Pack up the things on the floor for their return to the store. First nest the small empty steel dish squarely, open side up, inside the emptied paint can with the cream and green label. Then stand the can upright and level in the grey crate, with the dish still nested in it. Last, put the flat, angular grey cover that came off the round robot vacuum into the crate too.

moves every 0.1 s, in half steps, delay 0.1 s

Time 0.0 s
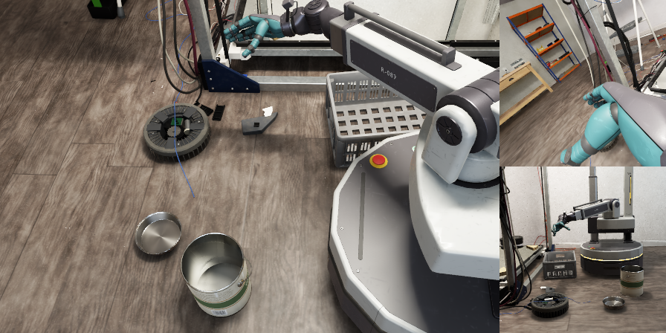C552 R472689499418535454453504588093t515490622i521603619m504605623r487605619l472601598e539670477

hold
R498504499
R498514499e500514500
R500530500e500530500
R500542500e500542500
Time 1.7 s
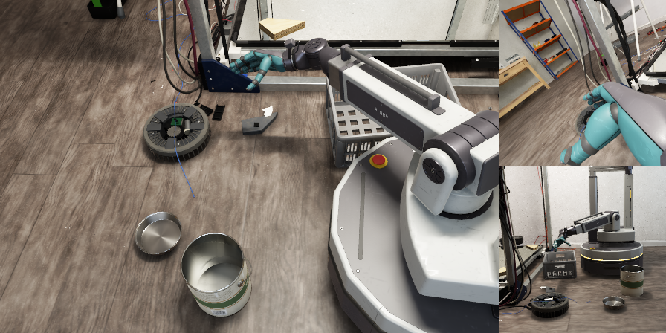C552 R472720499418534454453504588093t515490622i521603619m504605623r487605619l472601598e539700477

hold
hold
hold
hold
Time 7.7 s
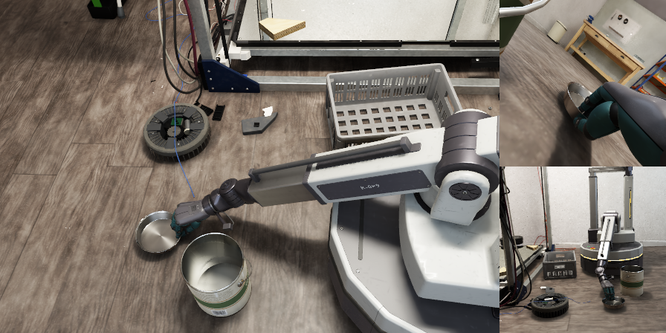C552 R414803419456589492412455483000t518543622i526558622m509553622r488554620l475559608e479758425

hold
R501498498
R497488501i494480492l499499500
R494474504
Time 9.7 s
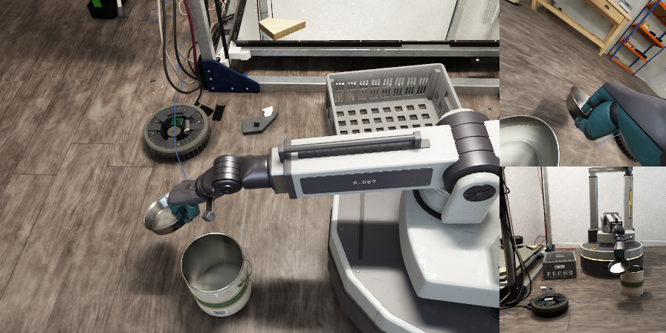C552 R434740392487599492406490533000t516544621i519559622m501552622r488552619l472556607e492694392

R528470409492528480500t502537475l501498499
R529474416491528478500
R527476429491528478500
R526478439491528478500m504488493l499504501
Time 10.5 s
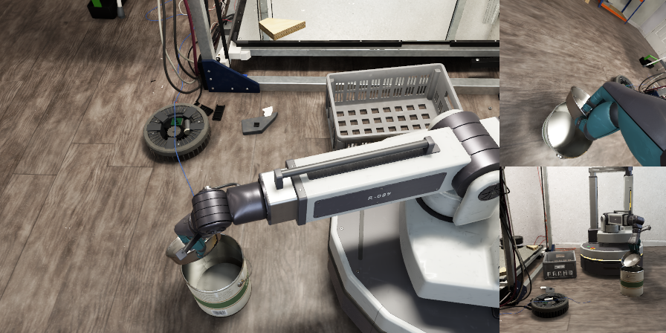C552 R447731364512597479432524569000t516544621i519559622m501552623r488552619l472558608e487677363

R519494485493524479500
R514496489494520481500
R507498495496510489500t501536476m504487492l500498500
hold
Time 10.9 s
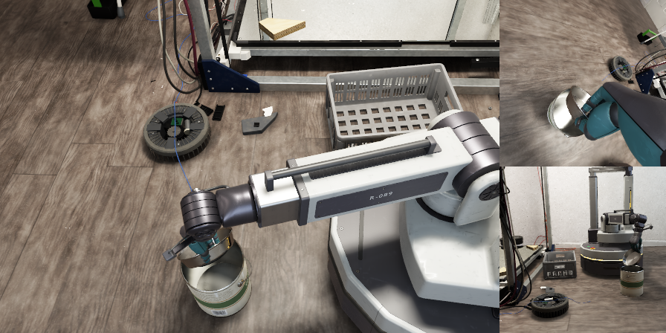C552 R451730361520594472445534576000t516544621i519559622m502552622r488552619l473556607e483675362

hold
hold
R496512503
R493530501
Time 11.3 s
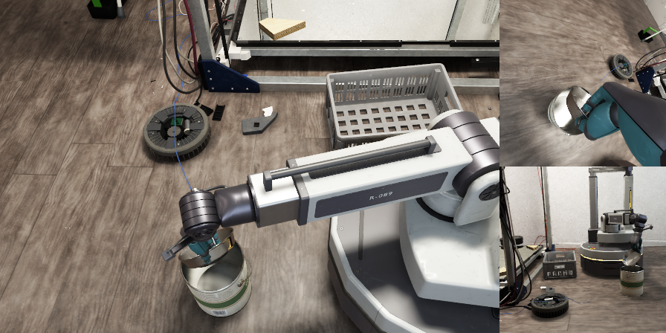C552 R451730361520594472445534576000t515544621i519559622m502552622r488552619l473555607e483675362

R493546501
R496552500
R499556502t500536476m503486492r500496499l499498500
R499556502
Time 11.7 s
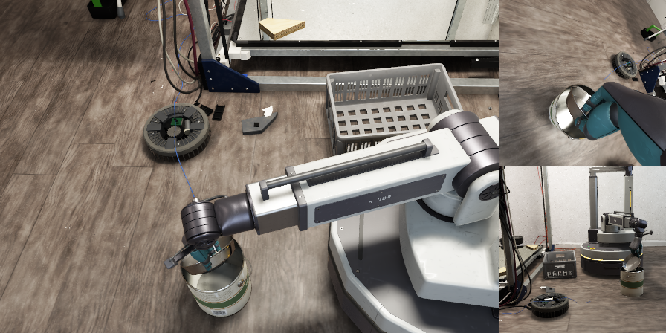C552 R450741361520594472445535576000t515544621i519559622m502552622r488552619l473555607e481683362

R499556502
R500554500m500487493
R502556501
R501556503
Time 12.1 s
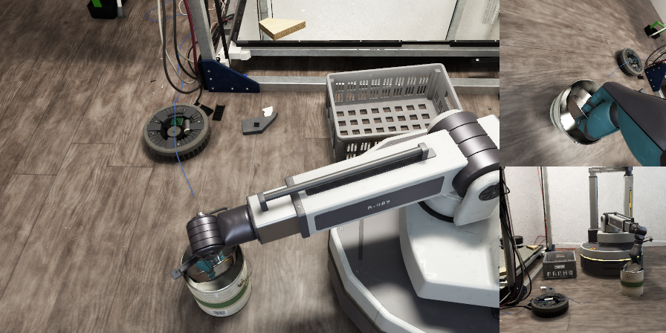C552 R450753361520594472445535576000t516544621i519559622m507553623r488552620l472555607e481693362

R499554502
R500554500
R500556500
R499556502
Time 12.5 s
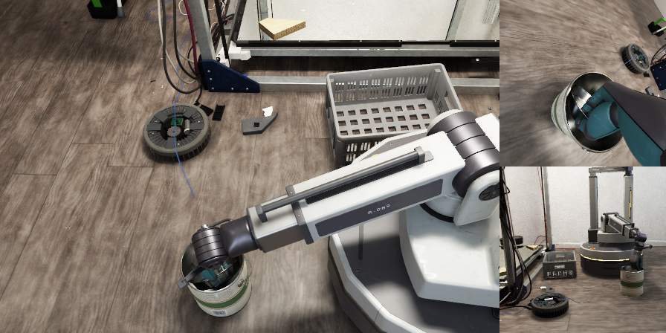C552 R450766361520594472445535576000t516543621i519559622m507553623r488552620l472555607e481703362

R499554502
R502552501t499535476l501498499
R502546501
R500536500t499535477l501496499
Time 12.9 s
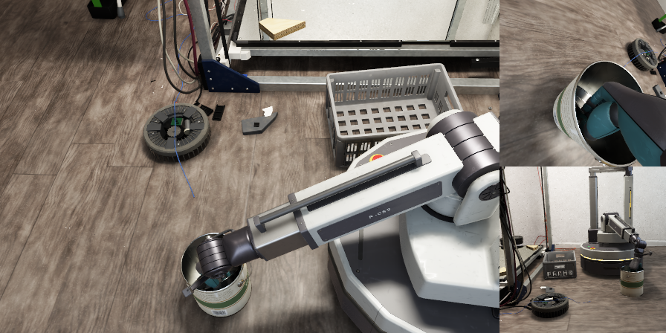C552 R450778361520594472445535576000t516543621i519559622m507553623r488552620l473555607e481714362

R500528500499500497500l500502500
R500522500497500496500
R503520499496500496500
R504522497494500495500l499502500
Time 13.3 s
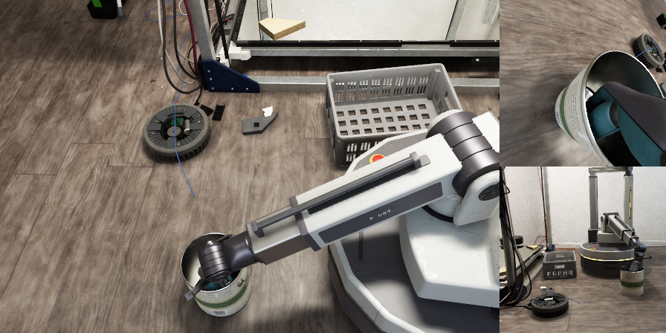C552 R450784361522593470446537576000t516543621i519558622m507553623r488552620l473557607e480720362

R502524496492500494500
R502524496492502494500
R505524498492500494500t500536476i501480492l500502500
R507524499492500494500
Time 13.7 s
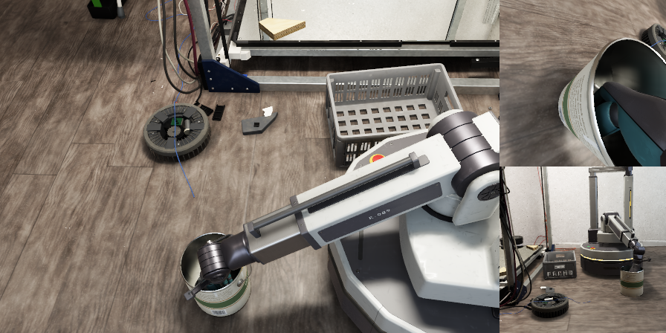C552 R451789360526590465448544573000t515542622i519557621m507552622r488551619l472558607e478723364

R507520499492500494500
R506516501494500495500t500538475i503481492r500499499l500502500
R504512500
hold
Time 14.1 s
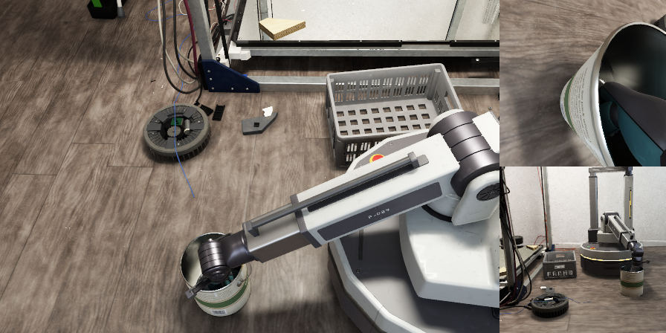C552 R452792360529587461449549571000t515540622i519554621m507551622r488550618l473561607e477726366

R500508500498500499500t500540474i501484494l500502501
hold
R501510498496500498500t500532483i499488496m498491495l500501500
R498510499t497512496i497496499m499498499l500499499
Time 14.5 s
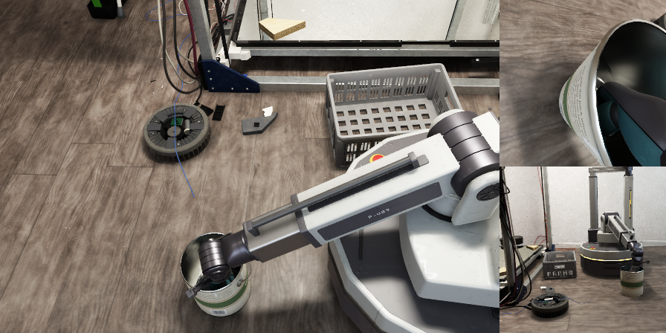C552 R452792360529587461450549572000t517539623i524554621m507550621r488550618l473563608e477726367

R496510500t498500500i497500500m500501500r500501500l500500499
R494506504i499501500m501502500
R492500507t500500499i500502500r500502500
R493490510t500501499m501502500r500502500l500501500
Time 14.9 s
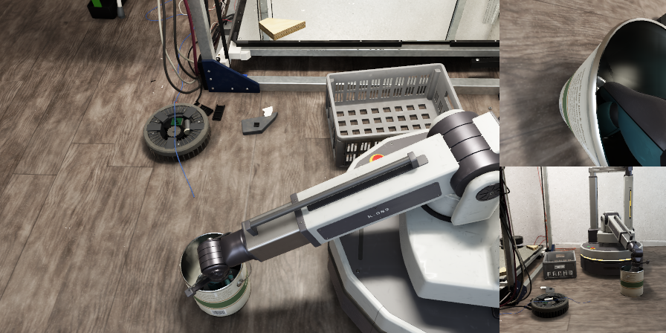C552 R451793361529587460450550571003t516535623i520555621m507551621r488551618l473563607e476727368

R493480510t500500499i500504501m501504501r500504500l500503500
R492466512t499496498i500508501m501508501r500508501l500505501
R491452513t499492498i500511501m499510501r500511501l500509501
R490432515t499489498i500512501m498512501r500509500l500513500
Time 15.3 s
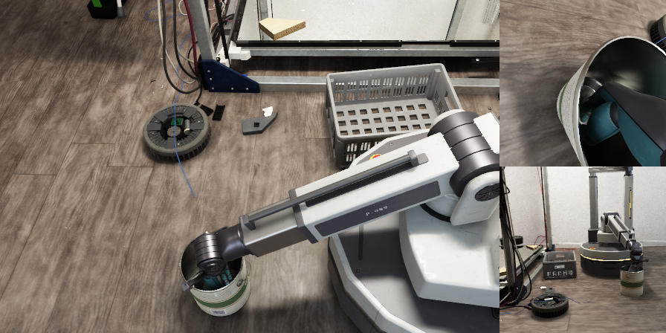C552 R450787363529587459450550571012t516532622i520561622m508557622r488557619l473567608e475724369

R487416521500502500500t499491499i500510500m498510500r500510500l500511499
R488404528504508502500t500496500m498508500r500508500
R490400533505516503500t500500501i500501500m498504500l500502500
R493402541507522504500l500499500
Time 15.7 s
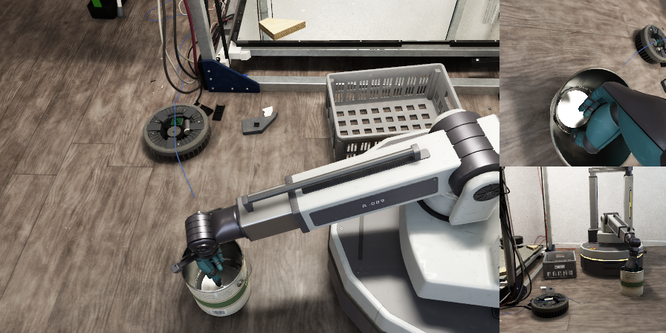C552 R448769368527588460452548573033t515523621i521572623m505569623r488569619l473579607e474710372

R491412554507526504500i500498500l500498500
R489440575509528505500l500498500
R487470592510528503500l500498501
R487492592508524502500l500497501
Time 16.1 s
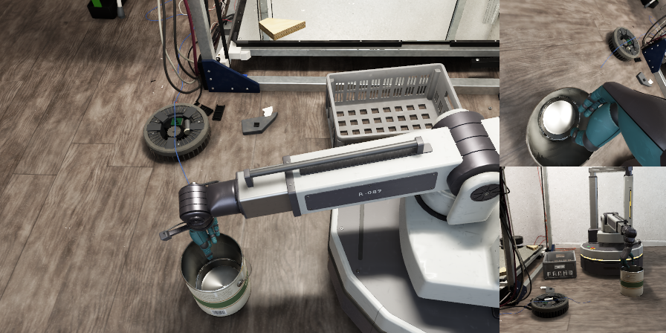C552 R445754381516590461466543584031t515524622i521570623m504570623r488571619l473577607e474695379

R487500579505520503500
R493502546504512502500l500497500
hold
hold
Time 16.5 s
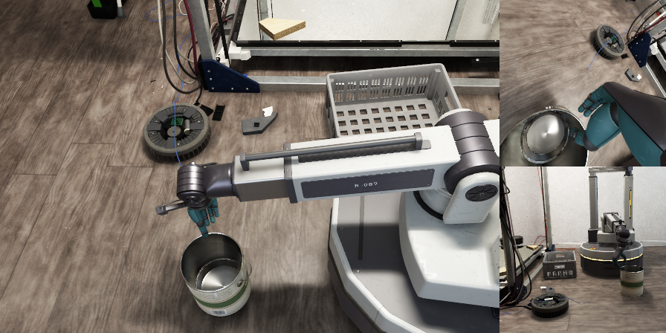C552 R443753394511592462476540589031t515524622i521570623m504570623r488571619l473573608e472694389

hold
R499522502t500504500i500499500m500497500r500498500l500495500
R499546502t500505500i500498500m500495500r500496500l500492500
R499564502t500505500l500492500
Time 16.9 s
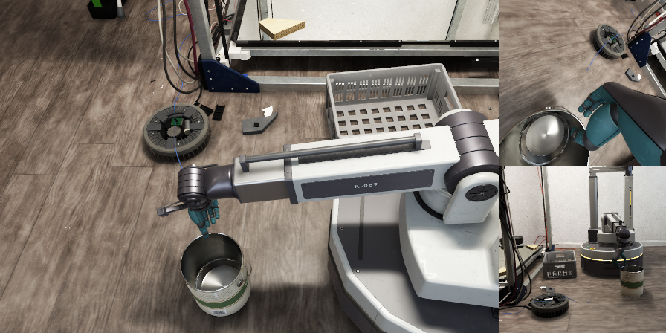C552 R443757394511592462476539589028t515526622i521570623m504569623r488570619l473570608e472696389

R499570502t500505500i501498500m500495500r500496500l500494500
R499564502t500504500i501497500m500495500r500496500
R500554500t500504500m500495500r500496500l500497500
R500538500t500504500i500498500m500495500r500496500l500497500
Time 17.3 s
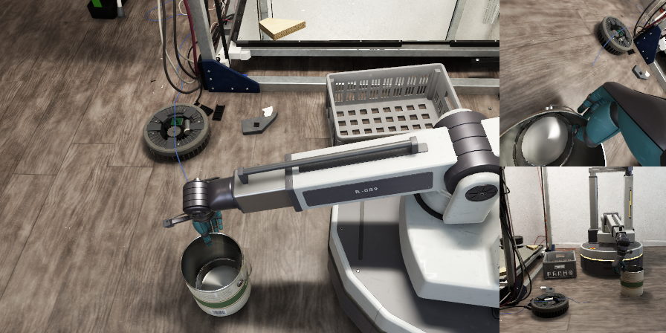C552 R443771394511592462476539589017t515532622i521566623m504561623r488564619l473563608e472709389

R500526500t500505500i500498500m500495500r500496500l500497500
R500512500t500504500i500498500m500495500r500496500l500497500
R500504500t500504500i500497500m500495500r500496500l500497500
Rt500504500m500495500r500496500l500497500
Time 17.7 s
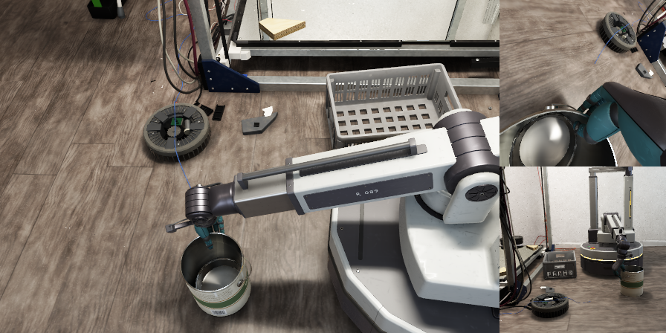C552 R443775394511592462475539589008t515537622i521564623m504556623r488559619l473559608e472712389

Rt500504500i500497500m499500500r500496500l500497500
Rt500505500i500497500r500496500l500496499
Rt500500499m500501499r500496500
Rt500499499i500497499r500497500
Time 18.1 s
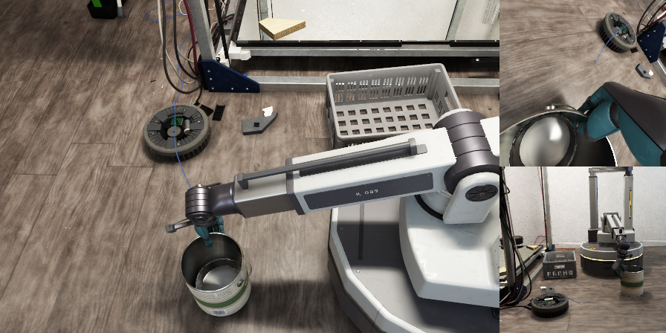C552 R443775394511592462475539589004t515539623i521561622m503556623r488554619l473555607e472712389

Ri500495499
Ri500497499l500501501
Ri500501500l500502501
Ri500499500l500501500
Ri500496499l500498500
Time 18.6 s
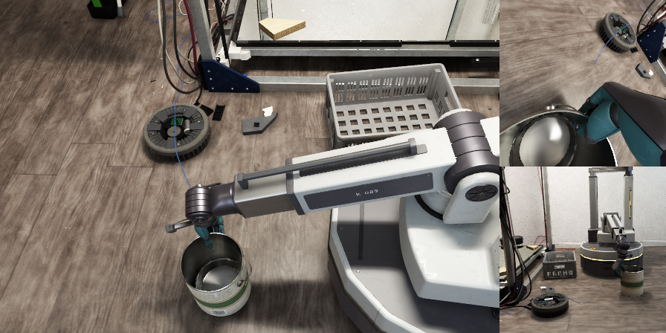C552 R443775394511592462475539589004t515538622i521557622m504556623r488552619l473555607e472712389

hold
Rt500501500i500499500r500499500
Rt502517493i499492497m500495498
Rt504531483i498483494m501491496
Rt506538475i498477490m501488494
hold
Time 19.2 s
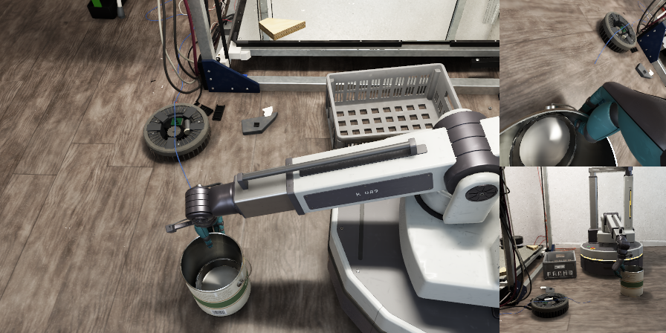C552 R443775394511592462476539589000t515541621i520556621m504555622r488551619l473553607e472712389

Ri500477490m500488494r501494498l500499500
Rr501495498
R499498502
R499486502t506537475
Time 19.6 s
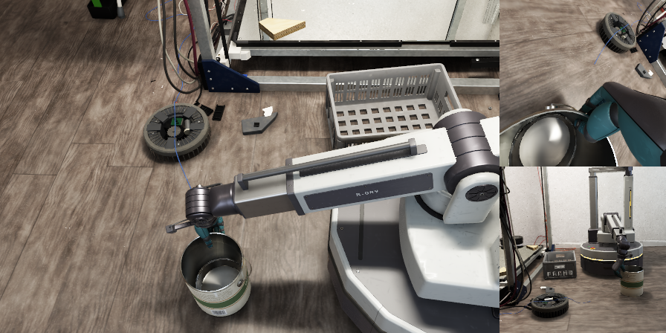C552 R443775394511592463475539589000t516541621i521554621m503554622r488550619l473552607e472712389

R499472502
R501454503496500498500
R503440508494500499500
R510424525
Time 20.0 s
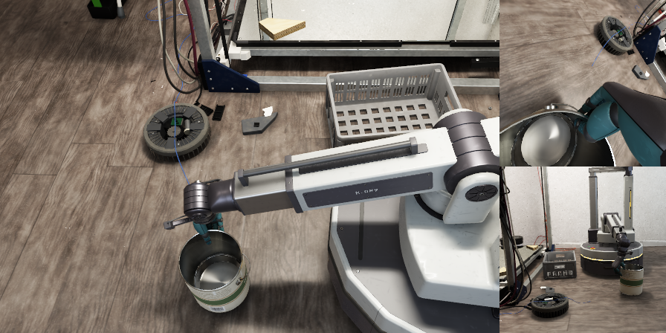C552 R443769394511592463476539589000t517541621i522554621m503554622r488549618l473552607e472709389

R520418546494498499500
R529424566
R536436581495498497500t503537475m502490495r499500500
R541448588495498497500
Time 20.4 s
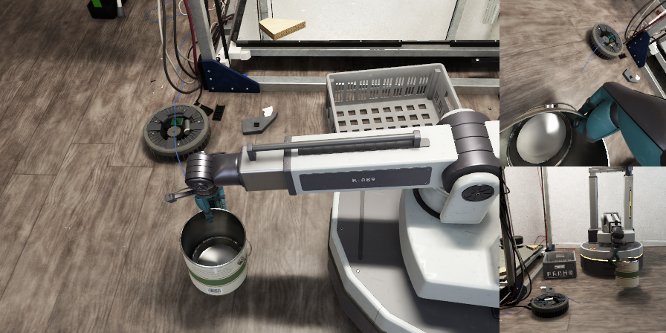C552 R448754405511592462475540588000t518541621i522555621m503553622r488548618l473552607e476696397

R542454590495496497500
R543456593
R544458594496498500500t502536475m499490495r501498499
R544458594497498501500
